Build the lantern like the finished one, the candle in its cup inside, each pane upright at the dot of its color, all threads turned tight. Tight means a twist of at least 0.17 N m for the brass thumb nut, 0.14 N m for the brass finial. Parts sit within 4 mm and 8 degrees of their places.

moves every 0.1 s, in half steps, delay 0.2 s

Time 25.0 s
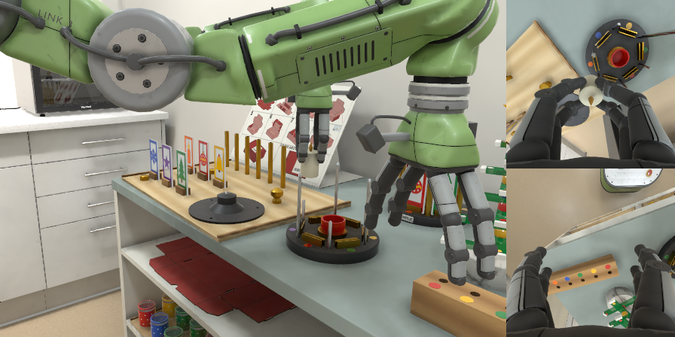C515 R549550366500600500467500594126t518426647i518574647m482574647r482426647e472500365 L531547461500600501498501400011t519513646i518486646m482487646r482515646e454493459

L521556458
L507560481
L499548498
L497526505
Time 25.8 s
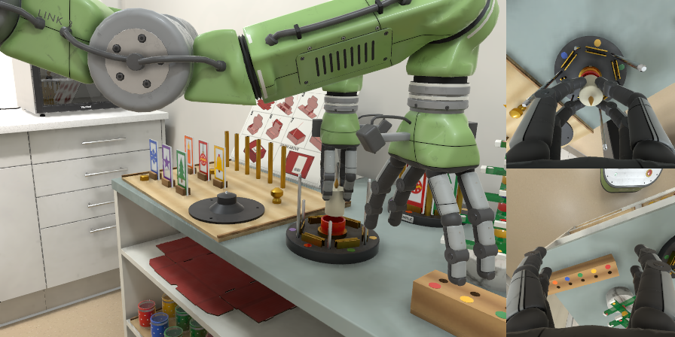C515 R549550366500600500467500594126t518426647i518574647m482574647r482426647e472500365 L539560445500600500492500400012t519513646i518486646m482487646r482515646e462495453

hold
hold
L495498504
hold
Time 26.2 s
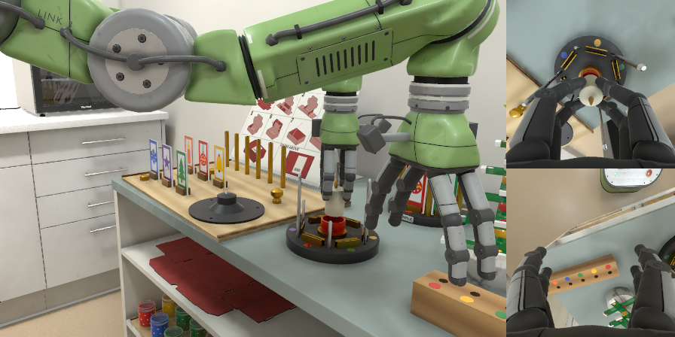C515 R549550366500600500467500594126t518426647i518574647m482574647r482426647e472500365 L539560445500600500492500400012t519514646i518486646m482486646r482515646e462495453

hold
hold
L496510501
L495522504
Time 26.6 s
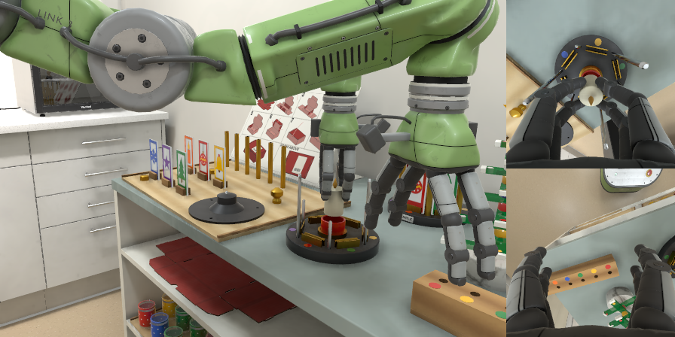C515 R549550366500600500467500594126t518426647i518574647m482574647r482426647e472500365 L539560446500600500492500400012t519514646i518486646m482486646r482515646e462495453

L495528504
L498528501
L494536502t499491496i501511495m501510496r501489495
L492540502t499490496i501513495m501511496r501487495
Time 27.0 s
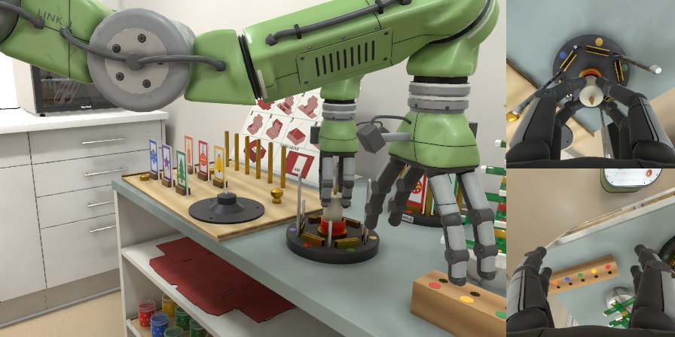C515 R549550366500600500467500594126t518426647i518574647m482574647r482426647e472500365 L539564446501600500492500400012t519514646i518486646m482487646r482515646e461496453

L499516503t499491497i501511496m501510496r501489496
L496504501t499491496i501513495m501512495r501488495
Lt499490496i501515494m501513494r501486494
hold
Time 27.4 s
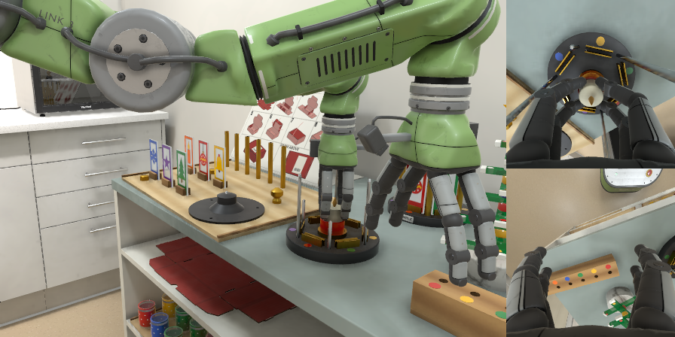C515 R549550366500600500467500594126t518426647i518574647m482574647r482426647e473500365 L539570446500600500492500400012t519514646i518486646m482487646r482514646e462498453

Li501515494m501513494
Li501515494
Lt499493497i500511496m500509496r500491496
Lt500498499i500503499m500503499r500497499
Lt500501500i500499500m500499500r500501500
Lt500501500i500499500m500499500r500501500
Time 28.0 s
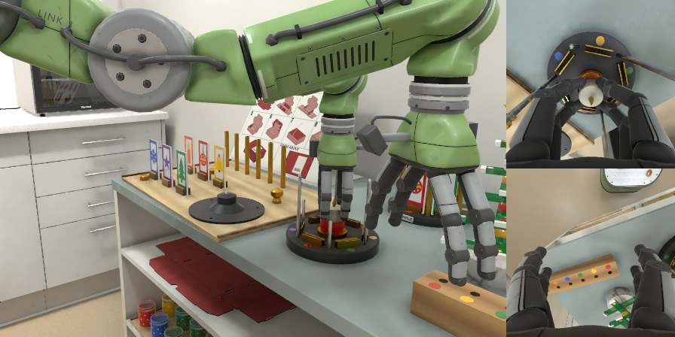C515 R549550366500600500467500594126t518426647i518574647m482574647r482426647e472500365 L539570446500600500492500400012t519514646i518486646m482487646r482514645e462498453

Lt500502500i500498500m500498500r500502500
Lt500503500i500498500m500498500r500502500
Lt499506500i500495500m500494500r500505500
Lt499506500i500494500m500493500r500507500
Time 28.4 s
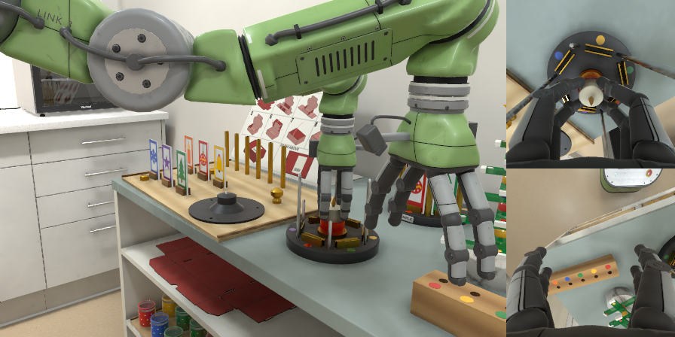C515 R549550366500600500467500594126t518426647i518574647m482574647r482426647e472500365 L538570446500600500492500400016t520516646i518484646m482485646r482516646e462498453

Lt499505500
Lt499502501i500498501r500502501
L498492501
Re503498501 L498474501e503500501
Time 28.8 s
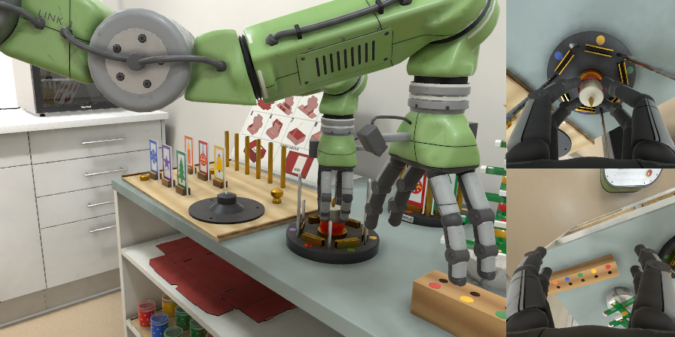C515 R549550366500600500467500594126t518426647i518574647m482574647r482426647e472500365 L539570446500600500492500400028t519522646i518478646m482478646r482523646e462498453

L496450501
L497424503
L497408509
L490410530
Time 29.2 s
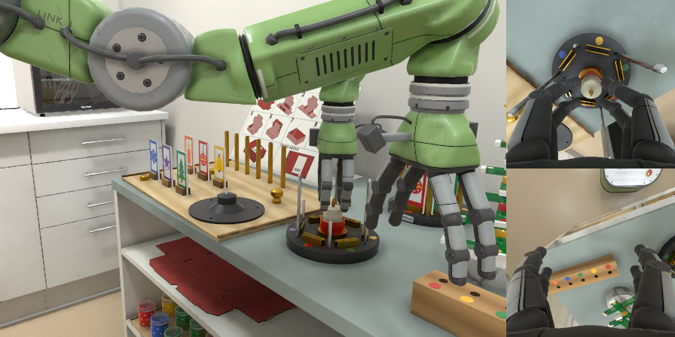C515 R549550366500600500467500594126t518426647i518574647m482574647r482426647e472500365 L538563446500600500492500400028t518522647i518478647m482478646r482522647e461497453

L484424555501498502500
L477448580499494503500
L471468597499490503500
L469484604501488502500
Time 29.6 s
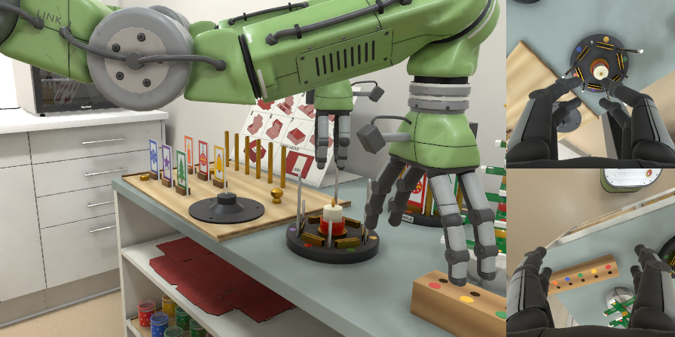C515 R549550366500600500467500594126t518426647i518574647m482574647r482426647e472500365 L537545454501600500493500400028t518522647i518478647m482478646r482522647e459491455

L470490606500486500500
L471496603500484500500
L471498601503484501500
L471500601503486501500
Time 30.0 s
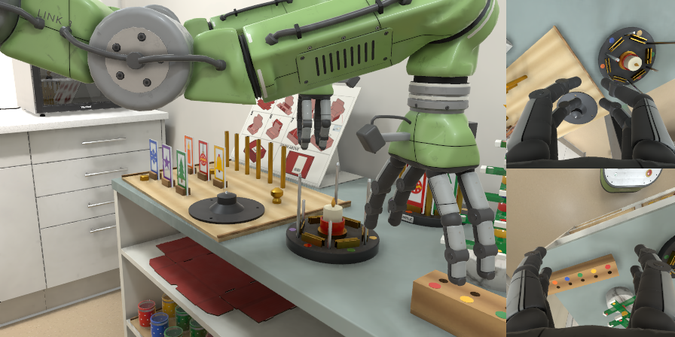C515 R549550366500600500467500594126t518426647i518574647m482574647r482426647e472500365 L531542474500600500502499400028t518522647i518478647m482478646r482522647e455490464

L469502604500486500500
L469502604500484500500
L471500603502484499500
L471500603502486499500
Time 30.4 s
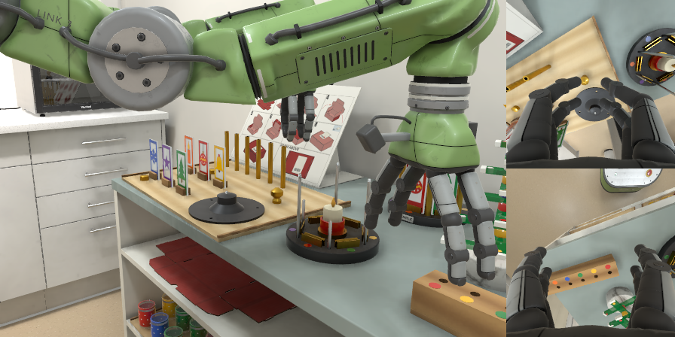C515 R549550366500600500467500594126t518426647i518574647m482574647r482426647e472500365 L524542499500600499515499401028t518522647i518478647m482478646r482522647e452490472

L471504597502488499500
L474510585
L479522569502496499500
L488542541
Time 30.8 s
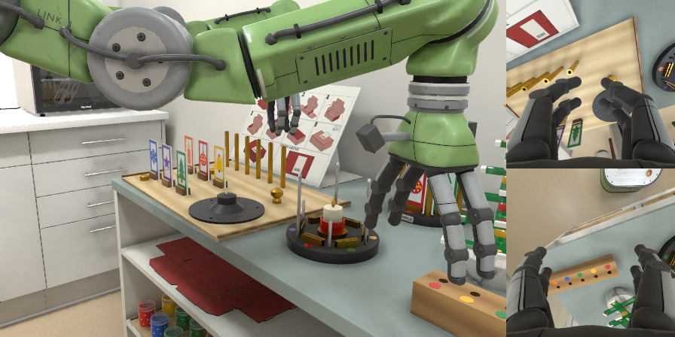C515 R549550366500600500467500594126t518426647i518574647m482574647r482426647e472500365 L519543521500600500524500403028t518522647i518478647m482478646r482522647e452489481

L493558517
L497556503
L497542497
L499520496
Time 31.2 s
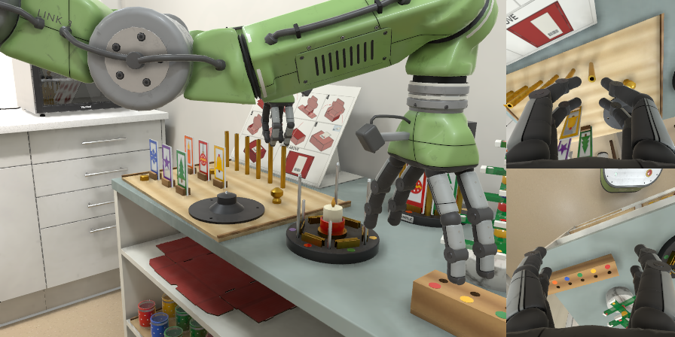C515 R549550366500600500467500594126t518426647i518574647m482574647r482426647e472500365 L516553529500600500525500403028t518522647i518478647m482478646r482522647e452491486

hold
hold
hold
hold
hold
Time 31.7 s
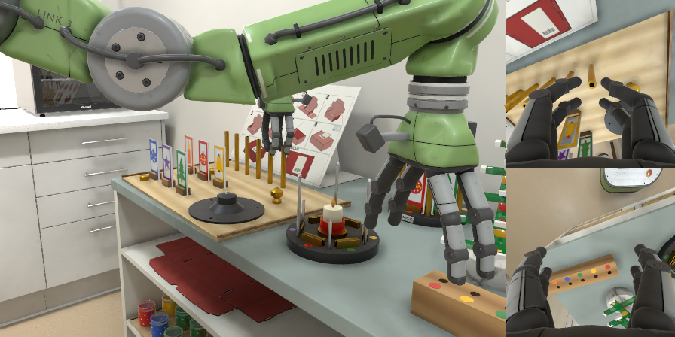C515 R549550366500600500467500594126t518426647i518574647m482574647r482426647e472500365 L516557529500600500525500403028t518522647i518478647m482478646r482522647e452494486

L499498496
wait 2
Lt500498500i500501500r500499500
Lt500494500i500506500m500504501r500495500
hold
Lt500494500i500506500r500495500
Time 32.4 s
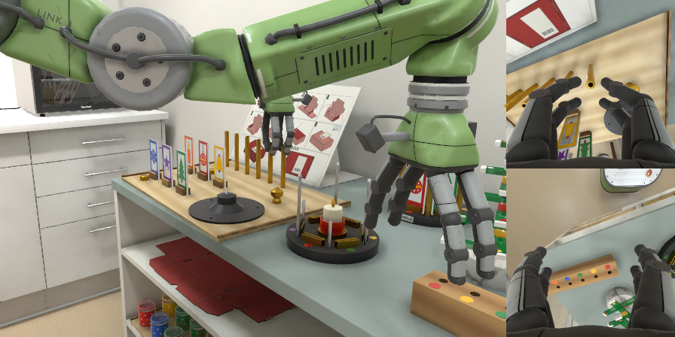C515 R549550366500600500467500594126t518426647i518574647m482574647r482426647e472500365 L517557529500600500525500403028t518522647i518478647m482478646r482522647e452494486

Lt500494500i500506500m500506500r500495500
Lt500494500i500506500m500506500r500495500
Lt500494500i500506500m500506500r500495500
Lt500499500i500501500m500506500r500495500
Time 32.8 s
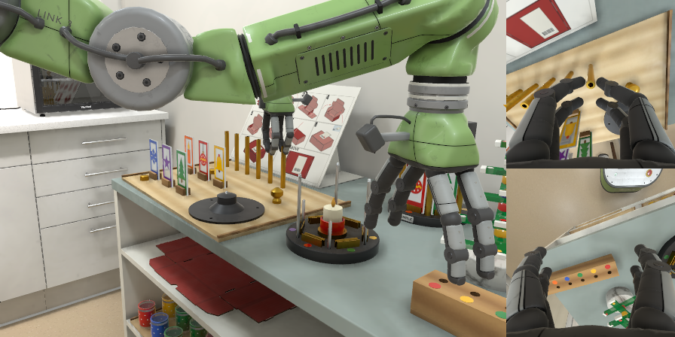C515 R549550366500600500467500594126t518426647i518574647m482574647r482426647e472500365 L517557529500600500525500403014t518515647i518485647m482482647r482516647e452494486

L497500499i500501499m500506500r500495500
Lt500500499m500506500r500495500
Lm500506500r500494500
Lt500497499i500503499m500502499r500499499
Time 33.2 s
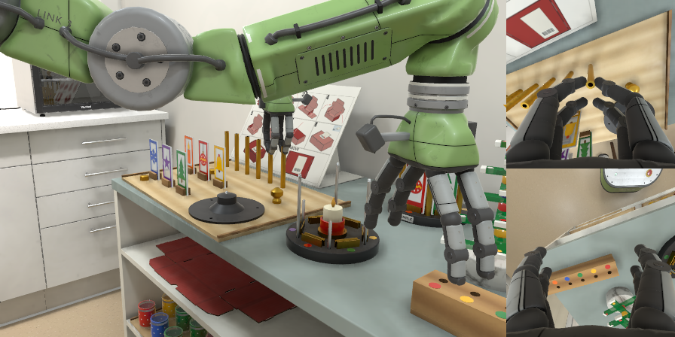C515 R549550366500600500467500594126t518426647i518574647m482574647r482426647e472500365 L517557529500600500525500403010t518512648i518486648m482489647r482511647e452494486

Lt500491496i500512495m500510494r500491495
Lt500485493i500521490m500518489r500483490
Lt500482491i500526487m500523487r500478487
Lm500521488
hold
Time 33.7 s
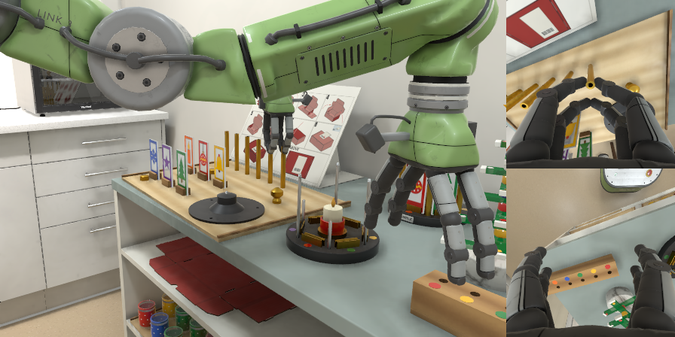C515 R549550366500600500467500594126t518426647i518574647m482574647r482426647e472500365 L516557529500600500525500403007t518511646i518488646m482495645r482506645e452494486

Lr500479489
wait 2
L497484499
L497462499
L497442499
L497430499
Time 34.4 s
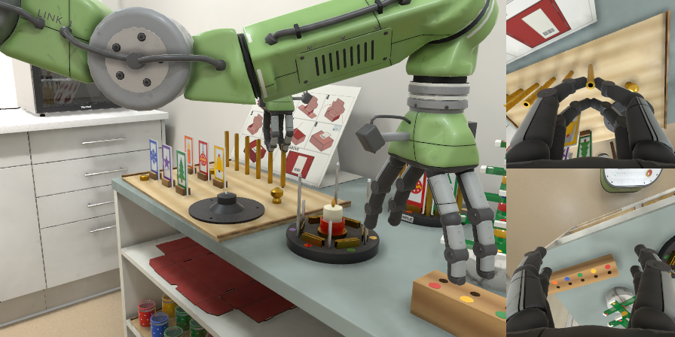C515 R549550366500600500467500594126t518426647i518574647m482574647r482426647e472500365 L517555529500600500525500403006t518511646i518488646m482495645r482506645e452494486

L503426489
L506426473
L514440450
L523458424
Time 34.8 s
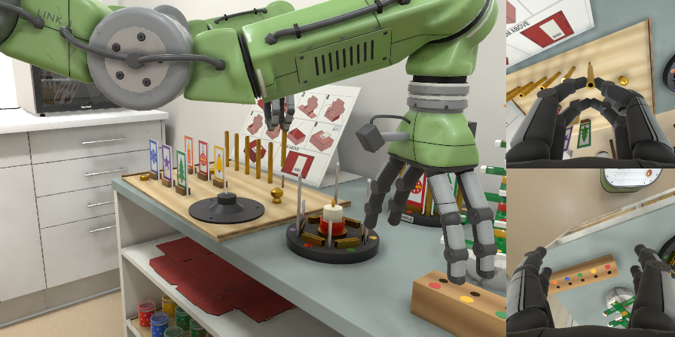C515 R549550366500600500467500594126t518426647i518574647m482574647r482426647e472500365 L517541527501600500525500403006t518511646i518488646m482495645r482506645e452487485

L526470408
L529472403e512488463
L528472401e514490464
L528470401
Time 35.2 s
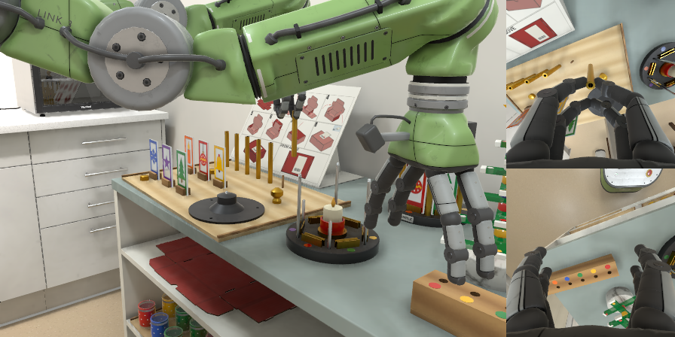C515 R549550366500600500467500594126t518426647i518574647m482574647r482426647e472500365 L522532510500600501525501403006t518511646i518488646m482495645r482506645e452482479

L527470404
L527472404498502501500
L527472404
L527470404
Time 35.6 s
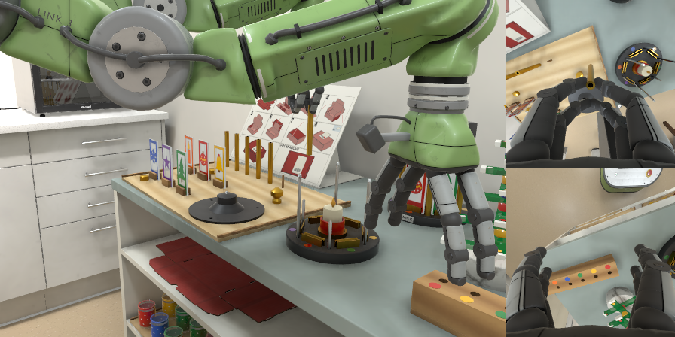C515 R549550366500600500467500594126t518426647i518574647m482574647r482426647e472500365 L529526489500600501525501403006t518511646i518488646m482495645r482506645e455479470

L527472404
L529472403e529484466
L527472404e533488465
L527470404e532480463
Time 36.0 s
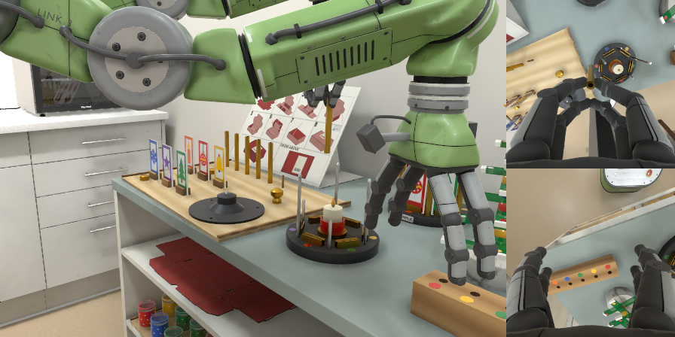C515 R549550366500600500467500594126t518426647i518574647m482574647r482426647e472500365 L536520468500600501525501403006t518511646i518488646m482495645r482506645e459473463

L527468406e534474460
L527472406e538480459
Re504500501 L523480413e536488462
L519494427
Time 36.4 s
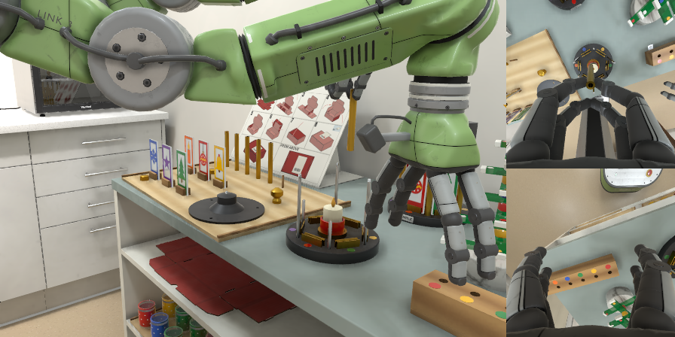C515 R549550366500600500467500594126t518426647i518574647m482574647r482426647e472500365 L542514446500600501524501403006t518511646i518488646m482495645r482506645e466468454

L512512450
L504532478
L499538496
L496534501
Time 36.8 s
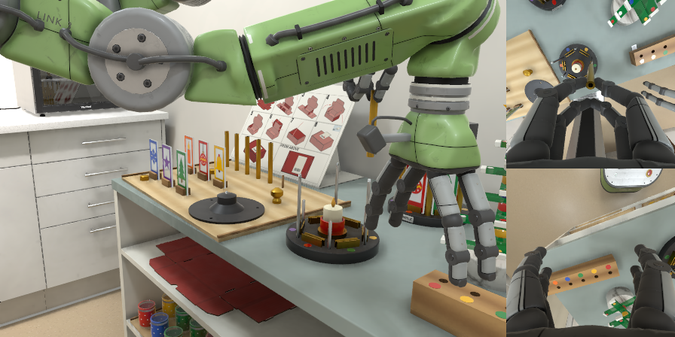C515 R549550366500600500467500594126t518426647i518574647m482574647r482426647e472500365 L547515432500600500524501403006t518511646i518488646m482495645r482506645e472466446

L497520503
hold
hold
hold
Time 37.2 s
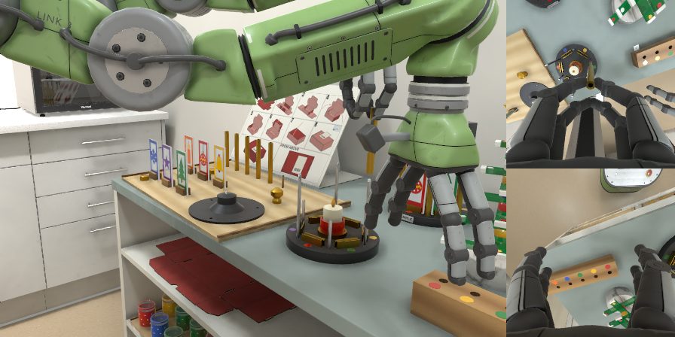C515 R549550366500600500467500594126t518426647i518574647m482574647r482426647e472500365 L547521432500600500524500403006t518511646i518488646m482495645r482506645e472471446

hold
hold
L495498504
hold
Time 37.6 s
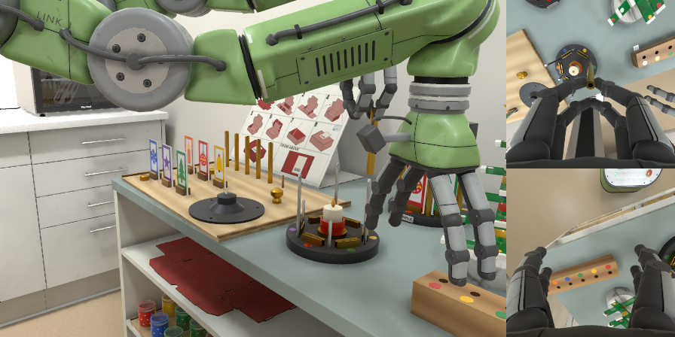C515 R549550366500600500467500594126t518426647i518574647m482574647r482426647e472500365 L547521432500600500524500403006t518511646i518488646m482495645r482506645e471471446

hold
hold
L496502501
L496508501
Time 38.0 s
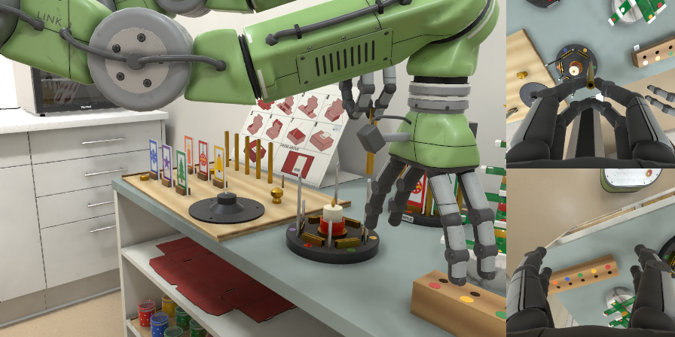C515 R549550366500600500467500594126t518426647i518574647m482574647r482426647e472500365 L547521432500600500524500403006t518511646i518488646m482495645r482506645e471471446

L496512501
L496512501
L497510503
L497510503
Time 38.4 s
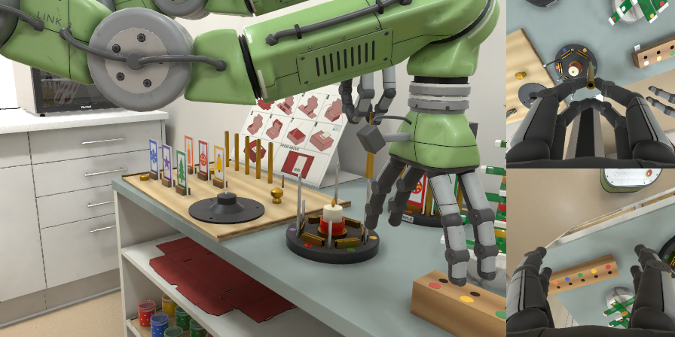C515 R549550366500600500467500594126t518426647i518574647m482574647r482426647e472500365 L547523432500600500525500403006t518511646i518488646m482495645r482506645e471472446

hold
hold
L496516501
L496534501
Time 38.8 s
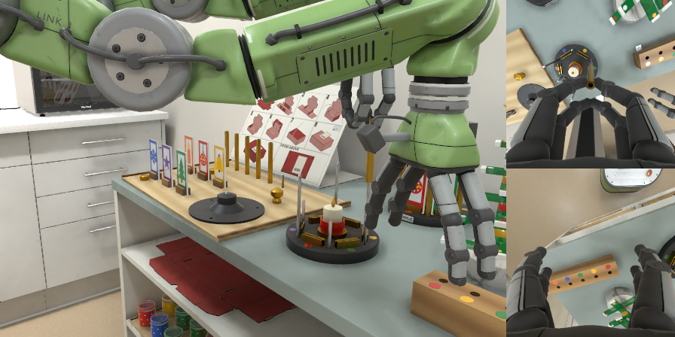C515 R549550366500600500467500594126t518426647i518574647m482574647r482426647e472500365 L547525432500600500524500403006t518510646i518488646m482495645r482506645e471473446

L494558502
L496576501
L496586501
L496588501
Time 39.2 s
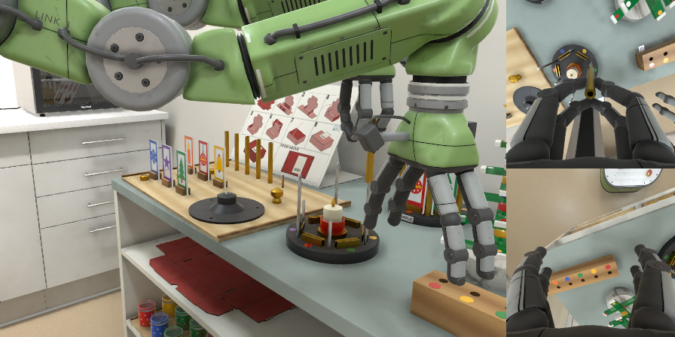C515 R548550366500600500467500594126t518426647i518574647m482574647r482426647e472500365 L547531432501600500524500403006t518510646i518488646m482495645r482506645e471477446

L496580501
L498558501
L494538502
L494522502
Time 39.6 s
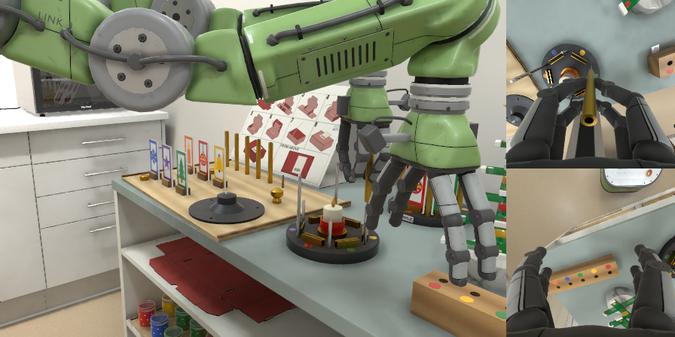C515 R549550366500600500467500594126t518426647i518574647m482574647r482426647e473500365 L547550432500600500524500403006t518510646i518488646m482495645r482506645e471484446

L494512502
hold
hold
hold
